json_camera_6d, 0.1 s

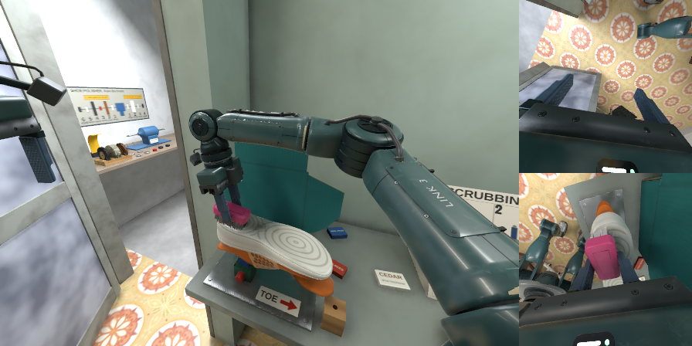R -68 92 460, 19 93 32, 39 -37 84, 41. L -343 28 250, -8 92 40, 11 40 -91, 110. Base. Head -23 23. Camera 494, 0 -92 -39
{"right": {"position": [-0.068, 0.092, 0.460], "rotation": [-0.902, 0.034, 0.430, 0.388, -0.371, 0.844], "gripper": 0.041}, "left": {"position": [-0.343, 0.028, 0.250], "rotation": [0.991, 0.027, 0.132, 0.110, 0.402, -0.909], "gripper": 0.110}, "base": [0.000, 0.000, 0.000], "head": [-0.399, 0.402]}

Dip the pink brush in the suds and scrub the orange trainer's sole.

{"right": {"position": [-0.049, 0.099, 0.454], "rotation": [-0.903, 0.030, 0.429, 0.389, -0.369, 0.844], "gripper": 0.026}, "left": {"position": [-0.342, 0.028, 0.250], "rotation": [0.991, 0.027, 0.132, 0.110, 0.402, -0.909], "gripper": 0.110}, "base": [0.000, 0.000, 0.000], "head": [-0.398, 0.402]}
